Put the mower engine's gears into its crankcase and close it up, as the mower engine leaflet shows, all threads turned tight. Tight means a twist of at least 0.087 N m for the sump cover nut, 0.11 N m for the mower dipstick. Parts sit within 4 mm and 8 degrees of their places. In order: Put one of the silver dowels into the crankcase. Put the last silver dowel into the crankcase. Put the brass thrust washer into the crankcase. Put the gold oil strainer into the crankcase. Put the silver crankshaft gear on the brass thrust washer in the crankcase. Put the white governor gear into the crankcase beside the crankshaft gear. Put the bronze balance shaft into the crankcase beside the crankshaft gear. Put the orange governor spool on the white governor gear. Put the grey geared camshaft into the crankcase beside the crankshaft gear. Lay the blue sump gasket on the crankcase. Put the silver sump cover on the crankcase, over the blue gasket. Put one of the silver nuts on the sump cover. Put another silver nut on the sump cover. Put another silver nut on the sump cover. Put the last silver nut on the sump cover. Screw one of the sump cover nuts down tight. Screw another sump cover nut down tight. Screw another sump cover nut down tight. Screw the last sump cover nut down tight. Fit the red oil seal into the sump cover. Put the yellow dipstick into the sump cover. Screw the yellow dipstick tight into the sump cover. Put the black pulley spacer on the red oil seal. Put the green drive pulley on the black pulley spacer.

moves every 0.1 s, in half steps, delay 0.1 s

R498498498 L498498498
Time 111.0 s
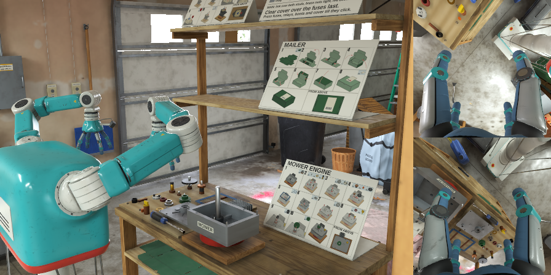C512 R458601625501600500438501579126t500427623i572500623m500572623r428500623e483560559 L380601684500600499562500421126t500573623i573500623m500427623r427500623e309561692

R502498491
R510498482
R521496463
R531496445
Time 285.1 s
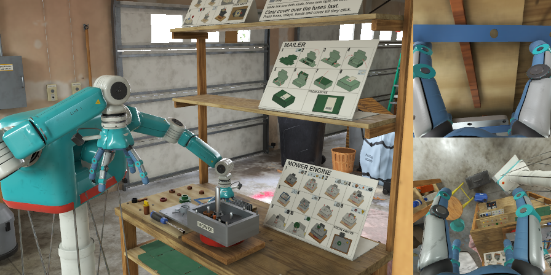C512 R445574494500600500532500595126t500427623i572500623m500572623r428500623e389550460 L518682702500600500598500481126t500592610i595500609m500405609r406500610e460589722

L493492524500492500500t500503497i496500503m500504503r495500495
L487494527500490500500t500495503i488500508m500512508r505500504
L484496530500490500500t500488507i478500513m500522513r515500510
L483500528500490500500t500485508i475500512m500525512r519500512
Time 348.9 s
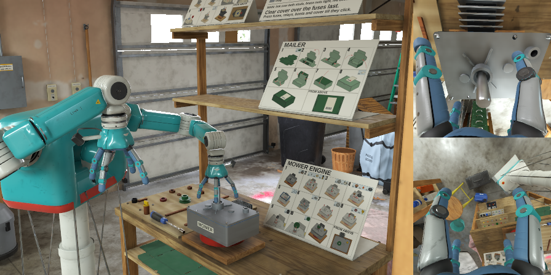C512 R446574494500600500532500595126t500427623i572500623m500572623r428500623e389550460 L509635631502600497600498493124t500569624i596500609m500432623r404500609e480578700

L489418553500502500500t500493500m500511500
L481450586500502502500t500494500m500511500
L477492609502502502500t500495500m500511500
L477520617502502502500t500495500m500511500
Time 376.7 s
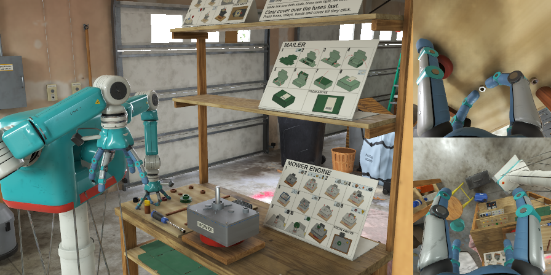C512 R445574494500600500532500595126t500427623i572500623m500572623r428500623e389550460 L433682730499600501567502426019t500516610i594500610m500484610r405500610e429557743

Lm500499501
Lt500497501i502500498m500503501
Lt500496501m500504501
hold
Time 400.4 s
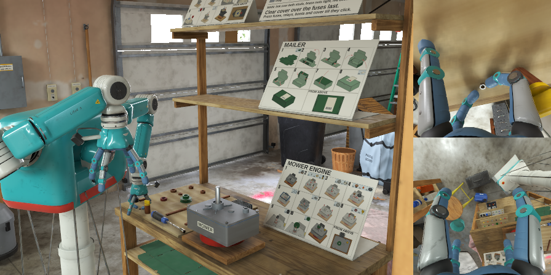C512 R445574494500600500532500595126t500427623i572500623m500572623r428500623e389550460 L419682715499600501593501463020t500516611i593500611m500483611r404500608e429561744

Li502500498
Lt500501501i502500498
hold
Lt500497501i503500497m500503501
hold
Lt500497501m500504501
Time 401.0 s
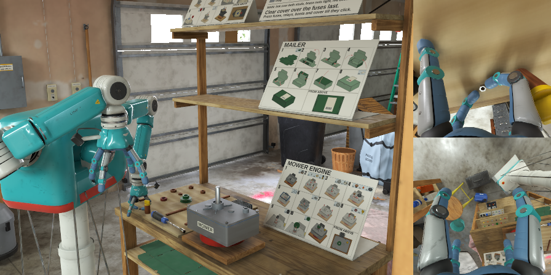C512 R445574494500600500532500595126t500427623i572500623m500572623r428500623e389550460 L419682715499600501593501463016t500515610i594500611m500485610r404500608e428563744

L500504500t500497501i502500498m500504501
Lt500497501
Lm500503501
Lt500497501m500503501
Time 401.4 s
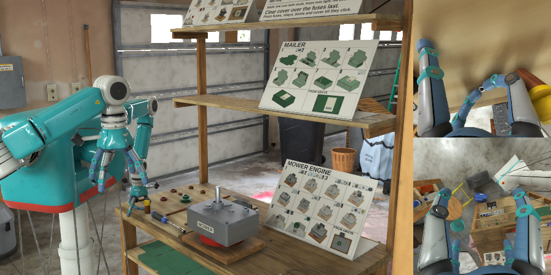C512 R445574494500600500532500595126t500427623i572500623m500572623r428500623e389550460 L419682714499600501593501463008t500510610i594500610m500489610r404500608e428563744

Lt500501501m500501500
Lt500499499i499500501m500503498r502500502
Li497500503r504500504
Lt500498499i495500504m500504498r505500504
L500498500t500498500i494500505r505500504
L500492500r505500504
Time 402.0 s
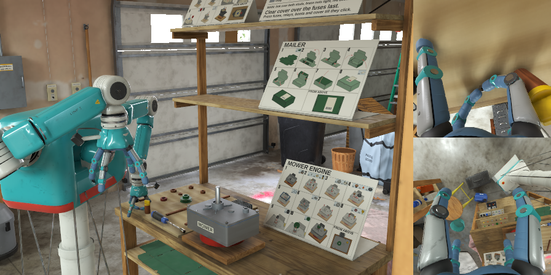C512 R445574494500600500532500595126t500427623i572500623m500572623r428500623e389550460 L419682714499600501593501463006t500510609i594500610m500490609r407500611e428563744

L500486500r505500504
L498482500i495500504r506500504
L498480500t500497498r506500504
L500480500i498500502
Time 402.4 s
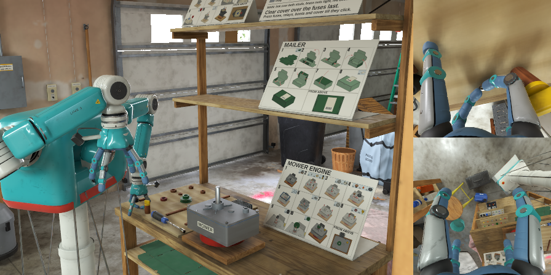C512 R445574494500600500532500595126t500427623i572500623m500572623r428500623e389550460 L419680714499600501593501463006t500510610i589500615m500491610r413500616e429561744

Lr504500502
Lm500504498
L498498500i499500500
Li499500501r503500501
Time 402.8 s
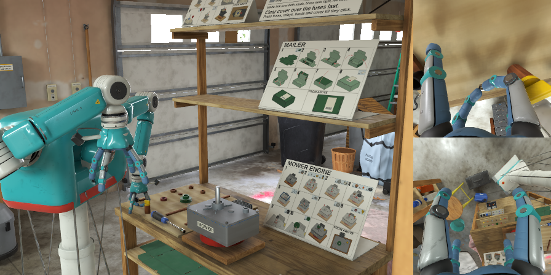C512 R445574494500600500532500595126t500427623i572500623m500572623r428500623e389550460 L419678714499600501593501463006t500510610i587500616m500490610r418500619e429558743

L498494500
L500476500i497500502r502500501
L506456499i499500500
L537448492500486500500
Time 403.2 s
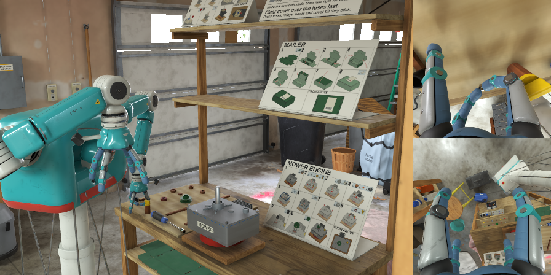C512 R445574494500600500532500595126t500427623i572500623m500572623r428500623e389550460 L419676714499600501593501463006t500509610i586500617m500490610r421500620e429556743

L572450485500468500500i500500499
L598460482500452500500i497500502
L612470479500440500500i495500503
L616474478500430500500
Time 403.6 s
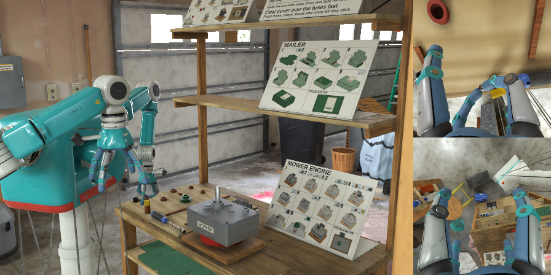C512 R445574494500600500532500595126t500427623i572500623m500572623r428500623e389550460 L433666712499600501599501484006t500509610i584500617m500490610r421500620e432545740

L613474475500424500500
L606472470500424500500
L599472465500424500500
L592472459500422500500
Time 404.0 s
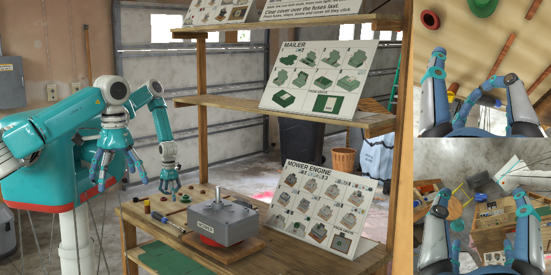C512 R445574494501600500532500595126t500427623i572500623m500572623r428500623e389550460 L458660707499600501592500538005t500509610i580500620m500490610r421500620e435546739

L588472453500422500500
L582470444500424500500
L577468437500424500500e545544482
L575466427500424500500e549548480
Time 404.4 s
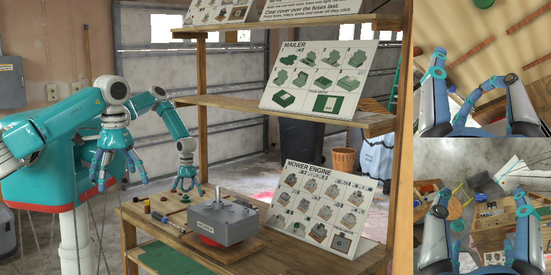C512 R445574494501600500532500595126t500427623i572500623m500572623r428500623e389550460 L478655697499600501556500583005t500509610i580500620m500490610r421500620e441555738

L571464420500424498500e555554470
L567462411500424500500
L564460405500428500500
L563460407500438500500
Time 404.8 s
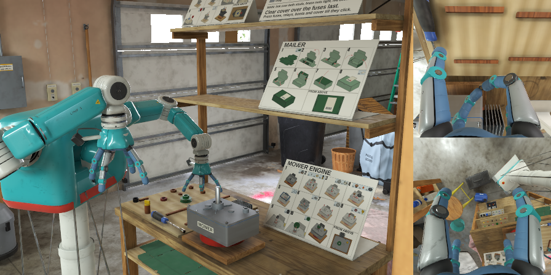C512 R445574494500600500532500595126t500427623i572500623m500572623r428500623e389550460 L495647679499600500501500600005t500509610i580500620m500490610r421500620e454566732

L558466415500450500500
L542488436500466498500
L525508462500482498500
L509508484
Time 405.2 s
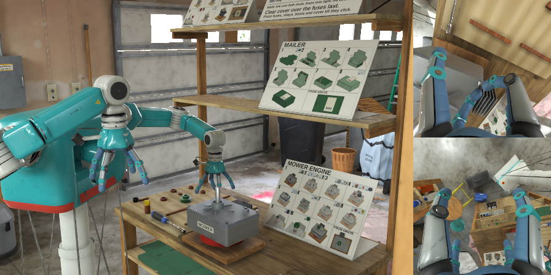C512 R446574494500600500532500595126t500427623i572500623m500572623r428500623e389550460 L508642661499600500464499593005t500509610i580500620m500490610r421500620e467575719

L501502496500498500500
hold
hold
hold
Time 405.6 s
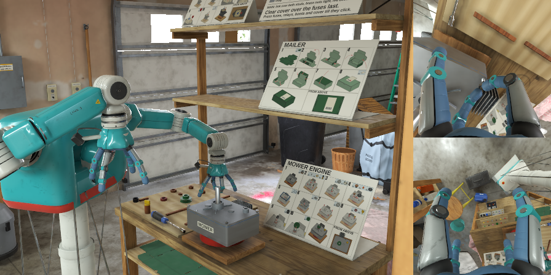C512 R445574494500600500532500595126t500427623i572500623m500572623r428500623e389550460 L509643659499600500461499592005t500509610i580500620m500490610r421500620e469577717

hold
L496496503
hold
hold
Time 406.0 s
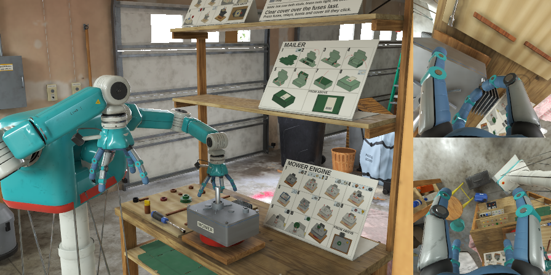C512 R445574494500600500532500595126t500427623i572500623m500572623r428500623e389550460 L509643659499600500461499592005t500509610i580500620m500490610r421500620e468577717

hold
L500506502
L502512502
L502514502
L500510502
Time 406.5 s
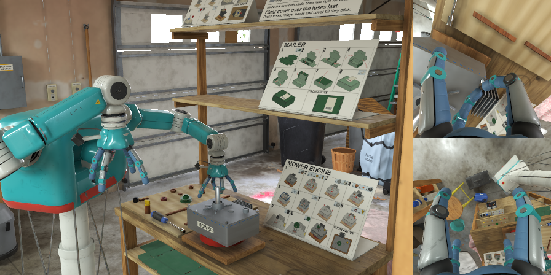C512 R445574494500600500532500595126t500427623i572500623m500572623r428500623e389550460 L509645660499600500461499592005t500509610i580500620m500490610r421500620e468578717

L500508500
L500506500
L498504500
L498502500
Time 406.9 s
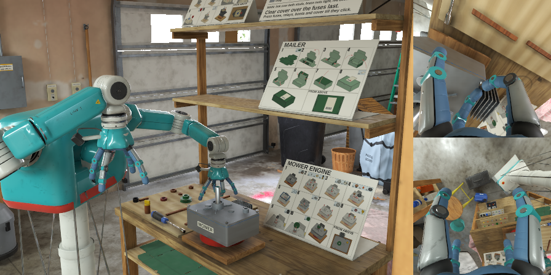C512 R445574494500600500532500595126t500427623i572500623m500572623r428500623e389550460 L510647660499600500461499592005t500509610i580500620m500490610r421500620e468579717

L498502500
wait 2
Lt500499500m500503499
Lt500500501m500501500
Lt500502500m500498500
Lt500503500m500497500
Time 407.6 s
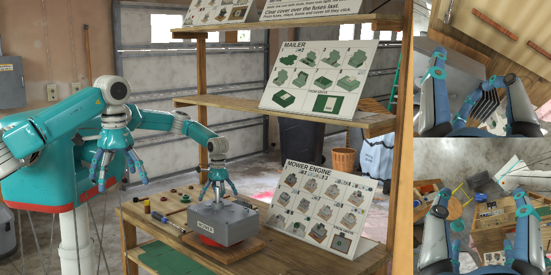C512 R445574494500600500532500595126t500427623i572500623m500572623r428500623e389550460 L510648660499600500461499592005t500509610i580500620m500490610r421500620e468579717

Lt500504500m500496500
hold
Li507500496r493500496
Lt500501501i511500493m500498501r488500493
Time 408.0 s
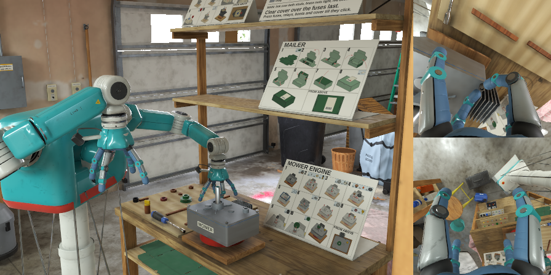C512 R445574494500600500532500595126t500427623i572500623m500572623r428500623e389550460 L510648660499600500461499592013t500513610i580500620m500487610r421500620e468580717

L498488500t500501501i511500493r486500491
L498470500i510500493r489500492
L498460500t500501500i507500494r493500494
L498460500i505500495
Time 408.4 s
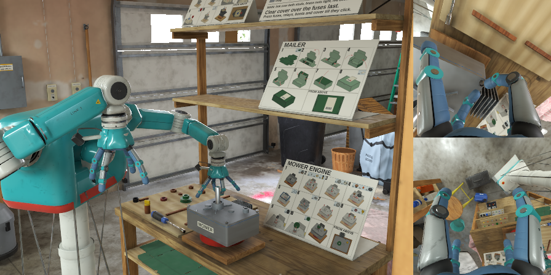C512 R445574494500600500532500595126t500427623i572500623m500572623r428500623e389550460 L510644660499600500461499592015t500514611i592500612m500486611r407500611e468578717

L498472500
L500486500i502500498
L500494500i502500498r499500499
Li502500498
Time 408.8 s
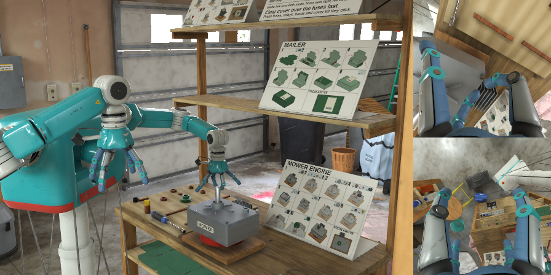C512 R445574494500600500532500595126t500427623i572500623m500572623r428500623e389550460 L510640660499600500461499592016t500515611i592500612m500486611r405500609e468576718

Li504500496
Lt500502502i503500497m500498502r501500501
Lt500514510i498500501m500485510r506500505
Lt500533515i490500507m500464515r515500511
Lt500550511i484500509m500449511r520500513
Lt500544503i485500507m500454503r519500511
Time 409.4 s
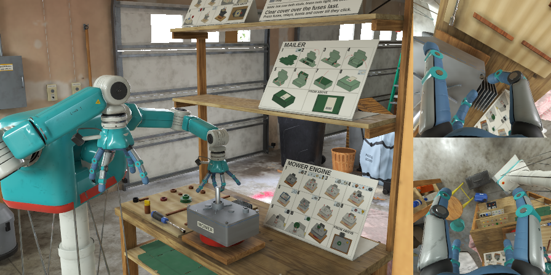C512 R445574494500600500532500595126t500427623i572500623m500572623r428500623e389550460 L510640660499600500461499592040t500527620i587500616m500473620r409500612e468576718

Lt500529497
Lr506500503
hold
hold
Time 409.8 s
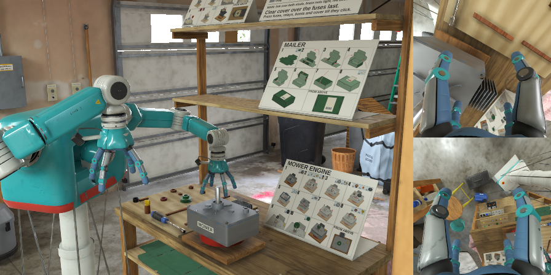C512 R445574494500600500532500595126t500427623i572500623m500572623r428500623e389550460 L510640660499600500461499592126t500571623i572500624m500429624r426500623e468576718

L498500500500458500500t500490500i492500500m500507499r509500500
L498500500500416500500t500487500i488500500m500511500r512500500
L498500500500402500500t500488500i488500500m500511500r511500500
L498500502500402500500t500492500i489500500m500511500r510500500e498504500
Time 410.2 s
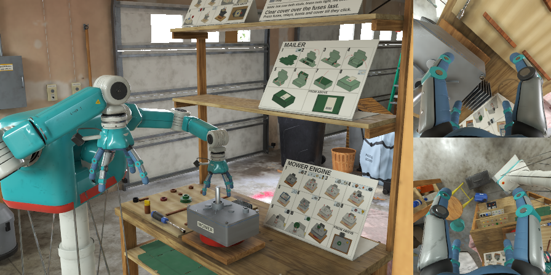C512 R445574494500600500532500595126t500427623i572500623m500572623r428500623e389550460 L510640660499600500435499576117t500564623i565500624m500434624r434500624e468577718

L498502502500400500500t500494500i489500500m500511500r511500500
L498500500500400500500t500495500i489500500m500511500r511500500
L498500498500400500500t500495500i489500500m500510500r510500500
L498500500500402500500t500494500i489500500m500511500r511500500
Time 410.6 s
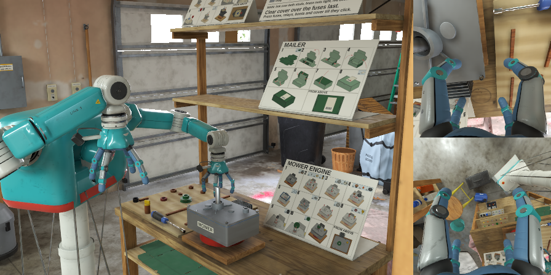C512 R445574494500600500532500595126t500427623i572500623m500572623r428500623e389550460 L510641660499600500401499511095t500555623i552500623m500447624r447500624e468578718

L498500500500400500500t500493500i488500500m500511500r511500500
L498498500500400500500t500492500i488500500m500511500r511500500e500502500
L498500500500402500500t500492500i488500500m500512500r512500500
L498500500500402500500t500492500i488500500m500512500r512500500
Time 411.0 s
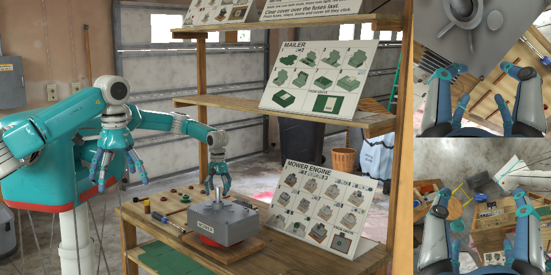C512 R445574494500600500532500595126t500427623i572500623m500572623r428500623e389550460 L510641660499600500420499440076t500548623i540500623m500459624r458500624e468580717

L498500500500400500500t500489500i487500500m500513500r513500500
L500500500500400500500t500488500i487500500m500513500r513500500
L498500500500400500500t500488500i489500500m500513500r513500500
L498500500500408500500t500487499i494500499m500507499r507500499
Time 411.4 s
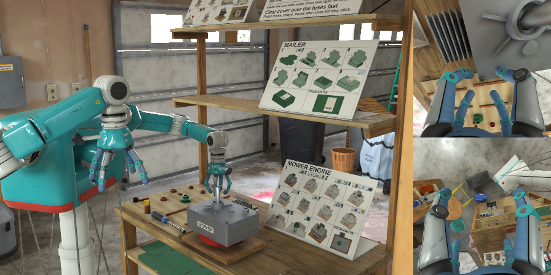C512 R445574494500600500532500595126t500427623i572500623m500572623r428500623e389550460 L510642660499600500482500402050t500536623i526500624m500472624r472500624e467582717

L498500500500444500500t500487499i496500499m500506499r506500499
Lt500498499i495500498m500505498r505500498
L498498500500496500500t500497499i490500497m500510497r510500497
Lt500498500i501500500m500501500r500500501
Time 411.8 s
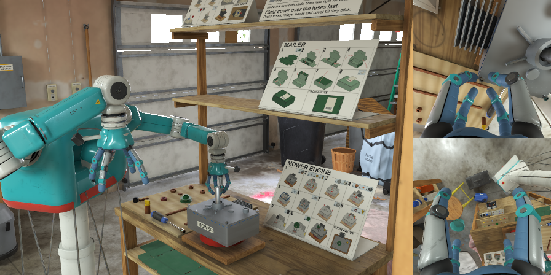C512 R445574494500600500532500595126t500427623i572500623m500572623r428500623e389550460 L510642660499600500526501403028t500522623i519500623m500481623r480500623e467584717

Lt500496499i498500499m500503499r503500499
Lt500499501i504500502m500496502r496500502
L498504500502502498500i500500501m500499501r499500500
L500516500t500498499i495500498m500504498r505500498
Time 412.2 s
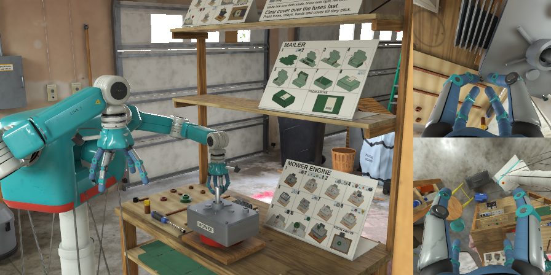C512 R445574494500600500532500595126t500427623i572500623m500572623r428500623e389550460 L510642660499600500527501404023t500521622i516500622m500484622r484500622e467584717

L500516500500502500500t500497500i501500500m500498500r499500500
L500506502t500497499i498500499m500502499r503500499
L498500502t500496499i496500498m500505498r505500498
Lt500500501i503500501m500497501r497500501
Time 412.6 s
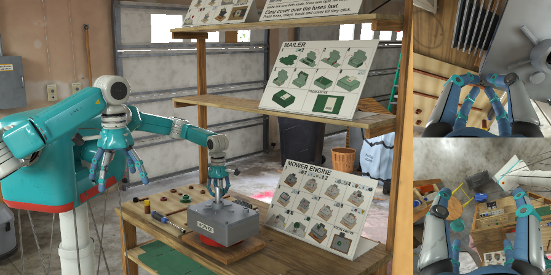C512 R445574494500600500532500595126t500427623i572500623m500572623r428500623e389550460 L510645660499600501525501403021t500519622i516500622m500484622r484500622e466586716

Lt500502501i503500501m500498501r498500501
Lt500498501i500500502m500501502r501500502
Lt500496500m500502501r502500501
Lm500504501r504500501
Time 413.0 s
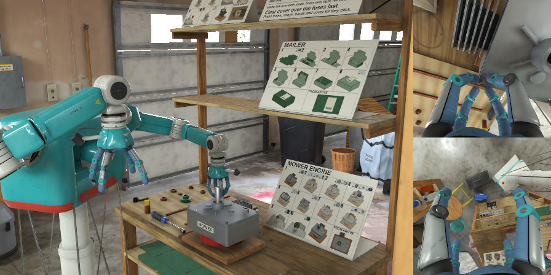C512 R445574494500600500532500595126t500427623i572500623m500572623r428500623e389550460 L510645660499600501525501403021t500519623i517500622m500484623r484500623e466586717

Lt500496500i496500500m500505500r505500500
Lt500496500i495500500m500505500r505500500
Lt500496500m500506499r506500499
Lt500496500i495500500m500506500r504500500
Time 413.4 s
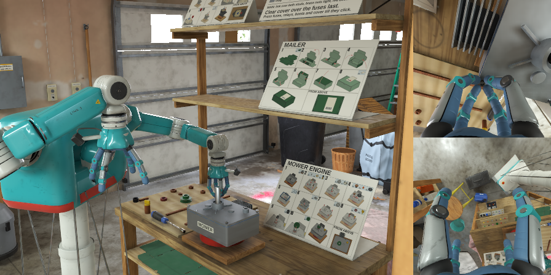C512 R445574494500600500532500595126t500427623i572500623m500572623r428500623e389550460 L510645660499600501525501403011t500513623i512500623m500489623r489500623e466586717

Lt500496501i499500500m500501500r500500499
Lt500498499i495500497m500505497r505500497
Lt500494496i489500494m500511493r512500493
Lt500491494i485500491m500516490r517500491
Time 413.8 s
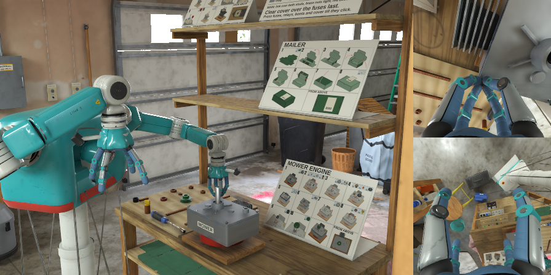C512 R445574494500600500532500595126t500427623i572500623m500572623r428500623e389550460 L510645660499600501525501403006t500510624i510500623m500491624r490500623e466586717

Lt500494496i489500494m500512493r512500494
L500502500500528500500t500498499i494500497m500507497r507500497
L500504500500574500500t500498499i493500496m500507496r508500496
L500506498500602500500t500497498i492500495m500509495r510500494
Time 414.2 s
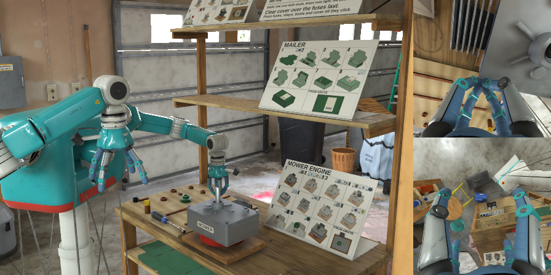C512 R445574494501600500532500595126t500427623i572500623m500572623r428500623e389550460 L510645660499600501510501401001t500508621i507500622m500494622r493500622e466585717

L500508500500610500500t500496498i490500495m500510494r511500494
L500510500500612502500t500499502i503500501m500498501r498500501e506486499
L500510498500612502500
L500510498500610500500t500498501
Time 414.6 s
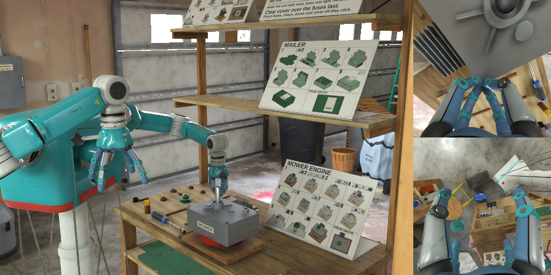C512 R445574494501600500532500595126t500427623i572500623m500572623r428500623e389550460 L510645660500600501434500425001t500507622i508500622m500493622r492500622e467582717

L498510502500612500500t500497501m500499501
L498510502502612502500t500499500i498500499m500502499r503500499
L499510504502612502500t500495497i491500495m500509495r509500495
L501512504500610502500t500491494i485500492m500515491r516500491
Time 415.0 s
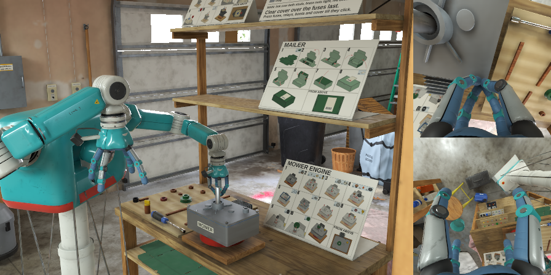C512 R445574494501600500532500595126t500427623i572500623m500572623r428500623e389550460 L510645659500600501400500498000t500505623i510500623m500492623r491500623e468580717

L501512504500610500500t500490494i484500491m500516491r517500490
L501510504500612500500
L500510502502612500500
L500512502502612500500e505488497
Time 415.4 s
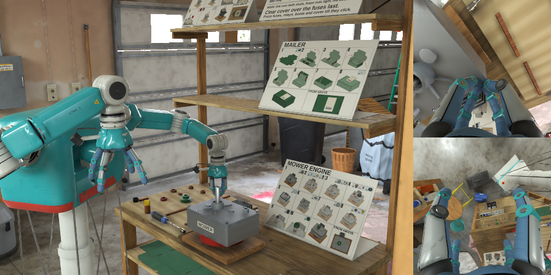C512 R445574494501600500532500595126t500427623i572500623m500572623r428500623e389550460 L510645659499600500431499573000t500505622i507500621m500493622r492500622e468578717

L500512502500610500500e505488497
L502512502500610502500e504494497
L502512502500610502500e502500498
L502512502500612500500
